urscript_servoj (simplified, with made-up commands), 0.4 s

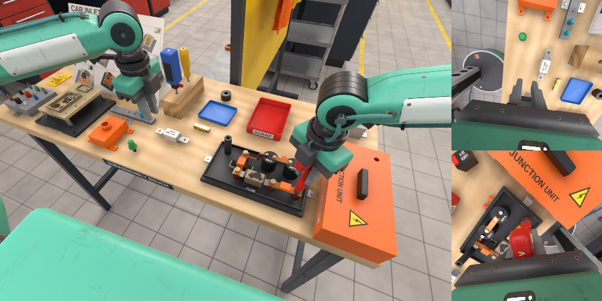R joints 113 26 -112 120 -78 70 -50, 451 -58 122, 0 -1 -100, -67 -75 0, 21. L joints 96 70 -87 119 96 -96 -44, 483 354 169, 0 0 -100, 100 -6 0, 18. Torso joints 660. Base. Camera 128 26 546, 60 21 -77, 32 -95 0
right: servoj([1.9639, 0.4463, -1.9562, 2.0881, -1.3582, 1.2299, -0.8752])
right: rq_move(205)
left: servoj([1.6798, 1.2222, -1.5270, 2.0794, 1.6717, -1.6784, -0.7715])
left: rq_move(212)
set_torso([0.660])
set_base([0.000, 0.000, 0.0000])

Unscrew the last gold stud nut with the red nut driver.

right: servoj([1.9037, 0.4693, -1.8896, 2.0896, -1.3882, 1.2942, -1.8353])
right: rq_move(255)
set_base([0.000, 0.000, -0.0002])
